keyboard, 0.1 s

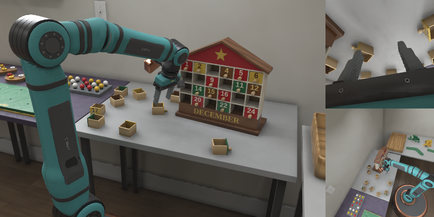R 1 547 1256, -22 95 21, -69 1 -73, 67. Base. Camera 671, 0 43 90, 100 -1 0

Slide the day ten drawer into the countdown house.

> a6 f5 w14 k2 q6 l3
